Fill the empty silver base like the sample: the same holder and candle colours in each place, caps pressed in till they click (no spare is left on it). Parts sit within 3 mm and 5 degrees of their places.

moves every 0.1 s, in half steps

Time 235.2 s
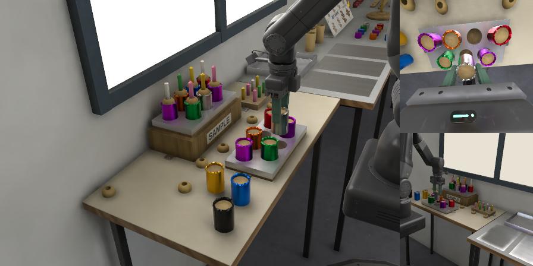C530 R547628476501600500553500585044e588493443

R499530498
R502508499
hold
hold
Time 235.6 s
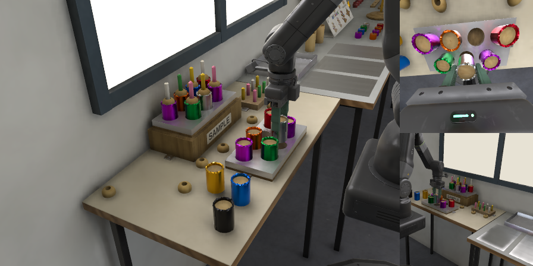C530 R547632476500600500553500585044e584494444

R500512500
R500526500
R500526500
R501518502
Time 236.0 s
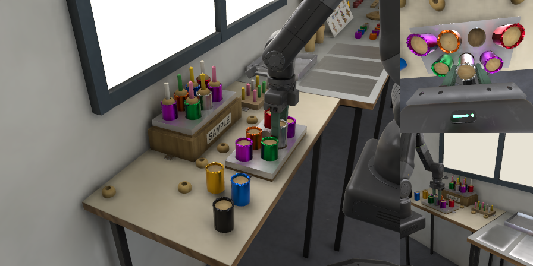C530 R547635476500600500553500585044e579496446

R502516499
R502518499
R502518499
R500514500
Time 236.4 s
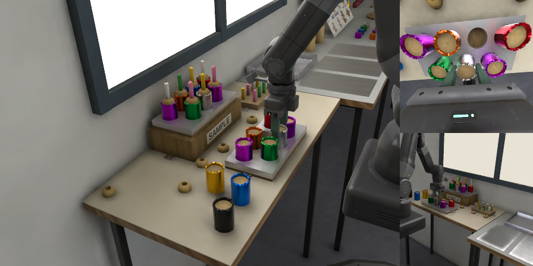C530 R547640476500600500553500585044e575498448

R502508499
hold
R502500499
hold
R502500499500500500510
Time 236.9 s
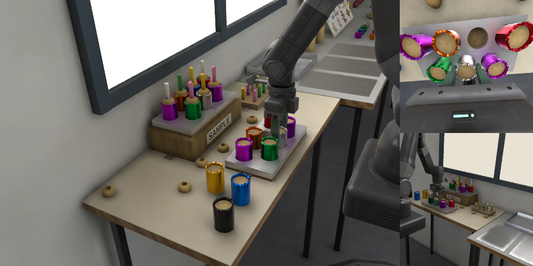C530 R547641476500600500553500585044e574498448

R502500499500500500508
hold
hold
R500498500
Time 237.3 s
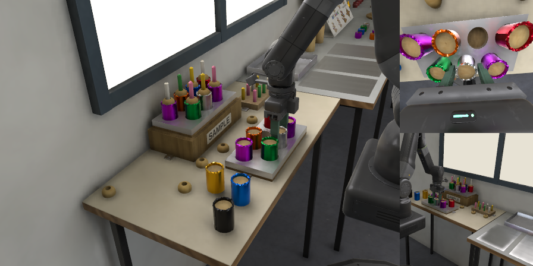C530 R547641476500600500553500585052e574498448

hold
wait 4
R502478499
R501452497500500500512
R497426492
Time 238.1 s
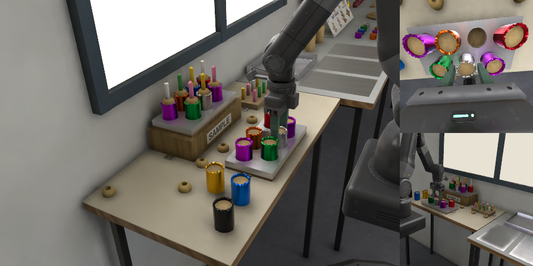C530 R547638476500600500553500585052e579496446

R490412484
R478422461
R463446437
R453478421
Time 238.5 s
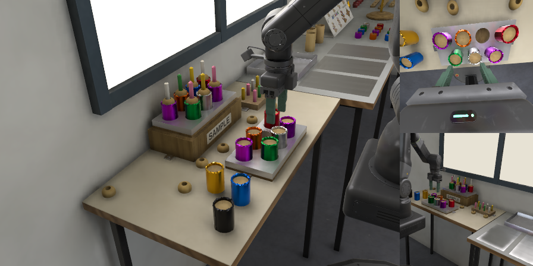C530 R542620468500600500553500585064e594491438

R449502416
R446520415
R448530414
R448534414
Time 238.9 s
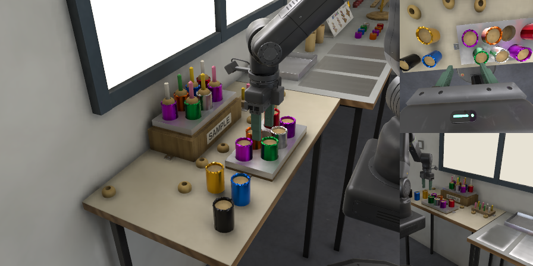C530 R531623450501600500553499585064e586493433

R449532416
R449532416
R452532419
R462528435
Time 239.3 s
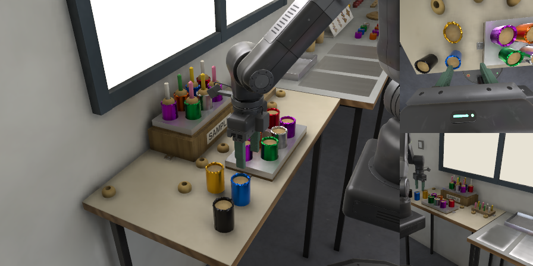C530 R520630432501600500553499585064e575497426

R473520454
R486510478
R495502493
hold
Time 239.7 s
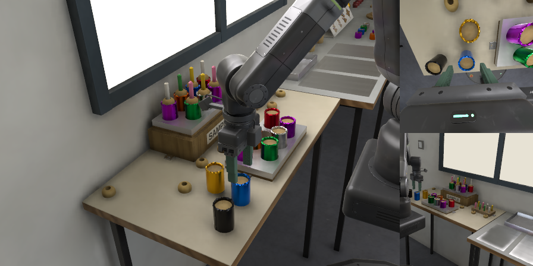C530 R515632426501600500553500585064e570499422

hold
hold
hold
R503500503
hold
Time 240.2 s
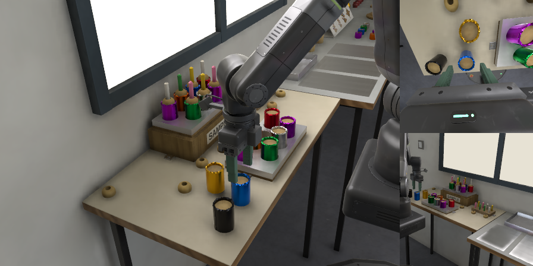C530 R516632426500600500553500585064e570499422

hold
hold
R503522501
R501544502
R500550500
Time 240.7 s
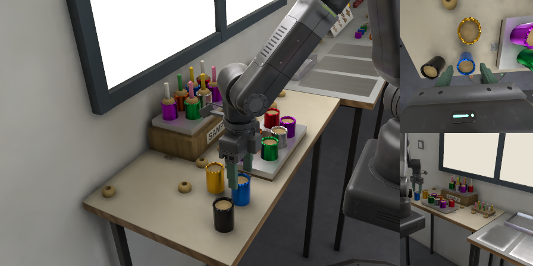C530 R516639426501600500553500585064e566501422

R500540500
R503524501
hold
hold
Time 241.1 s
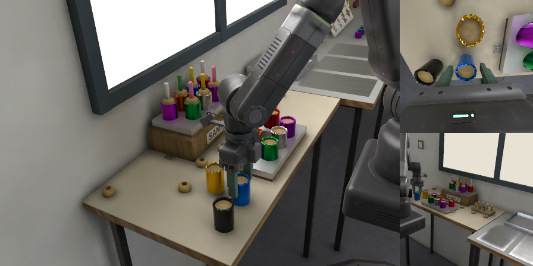C530 R516643426500600500553500585064e561504420

R502498499501500502476
hold
R503498501500500500500
R501498502
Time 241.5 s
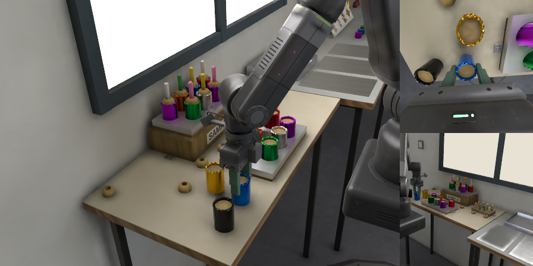C530 R516643426500600500553500585046e561504420

hold
hold
R503498501500500500493
R503498501500500500504
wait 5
R503476509
R507450521
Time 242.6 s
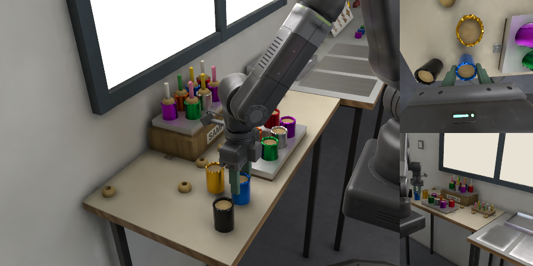C530 R516641427500600500553500585046e563503421

R519434546
R527430571
R531434587
R533440592
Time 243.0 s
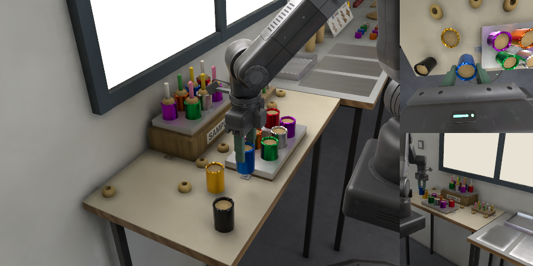C530 R521627440500600500553500585046e577496429

R534444596
R534446596
R534446596
R532448597
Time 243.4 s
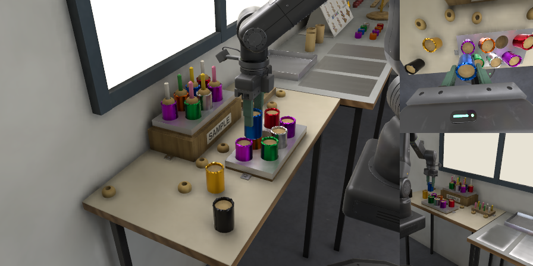C530 R528615461500600499553501585046e590492436

R533454599
R534468601
R532504597
R531542587
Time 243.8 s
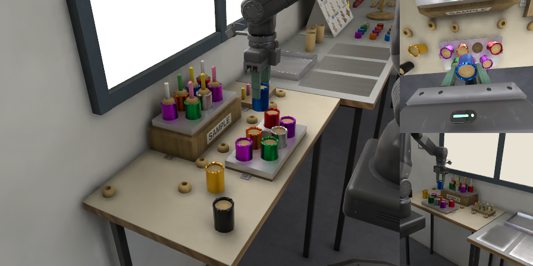C530 R535610481500600499553501585046e593491441

R520578563
R513596538
R506588517
R502566506
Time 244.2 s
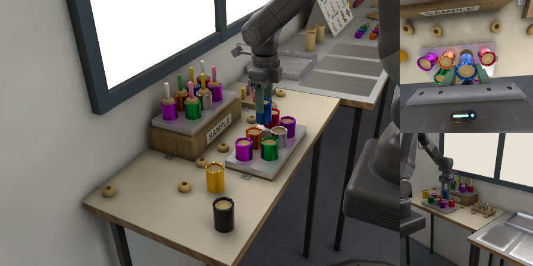C530 R538627491500600500553500585046e580496451

R503536501
hold
hold
hold
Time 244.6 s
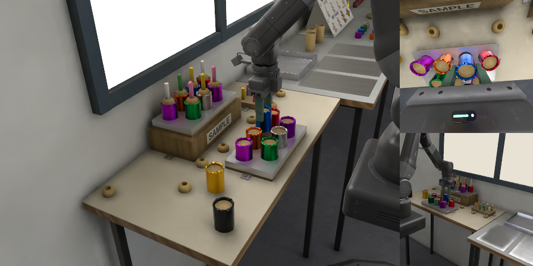C530 R538632491500600500553500585046e576498453

hold
hold
R501498497
R501498496
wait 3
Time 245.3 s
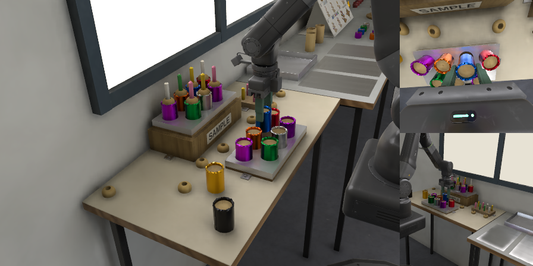C530 R538632491500600500553500585046e576498452

R502512499
R502524499
R502526499
R502520499
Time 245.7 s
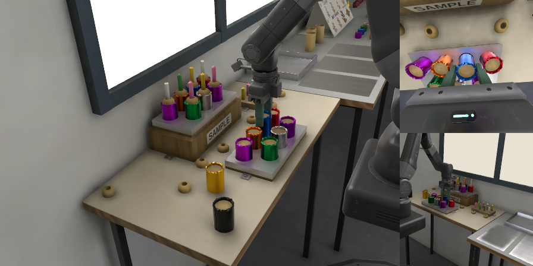C530 R538637491500600500553500585046e573500454

R502516499
R501516497
R501516497
R502516499
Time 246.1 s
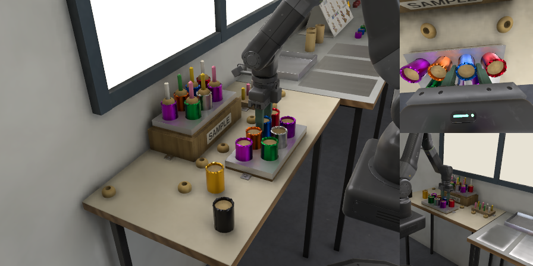C530 R539640491500600500553500585046e570501456

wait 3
R502500499500500500510
R502500499500500500506
R500498500
hold
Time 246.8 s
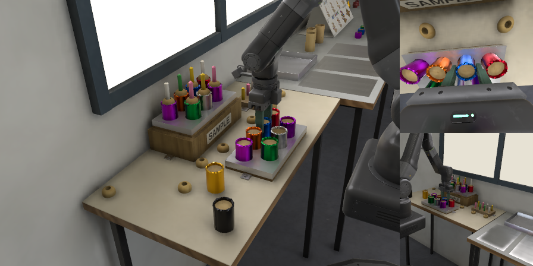C530 R539641491500600500553500585052e569502456

hold
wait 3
R501476497
R503450501
R507428513
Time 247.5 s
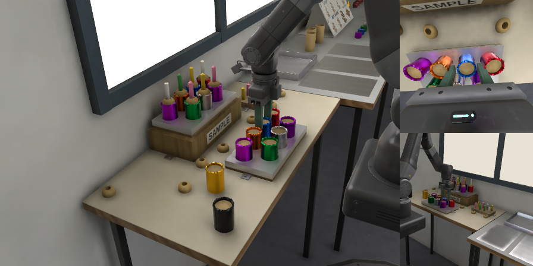C530 R538636491500600500553500585052e573500454

R513422529
R521442558
R529472583
R532502595
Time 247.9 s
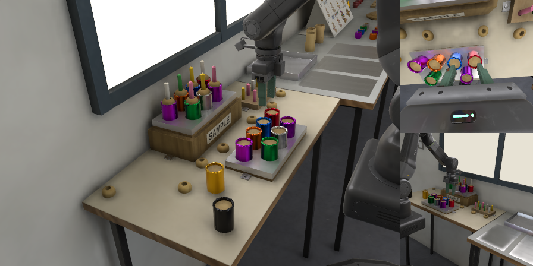C530 R543624503500600500553500585052e582496455

R532518595
R532526595
R533530594
R533530592
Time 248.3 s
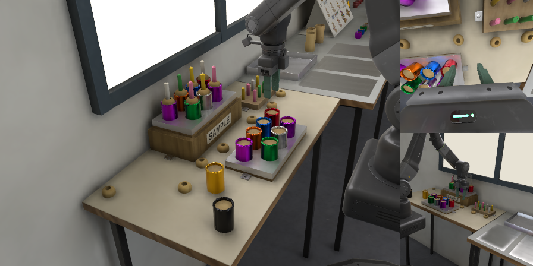C530 R550629523500600499553501585052e579501469

R533530592
R533530592
R533530592
R530528591
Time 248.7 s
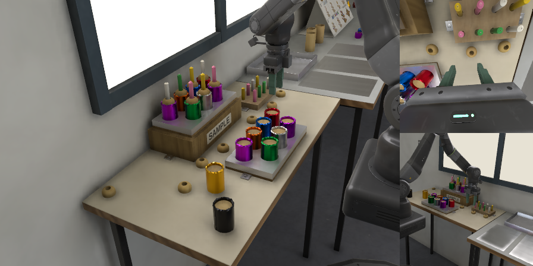C530 R557636544500600499553501585052e578509484

R532528590
R532528590
R531528587
R525522570
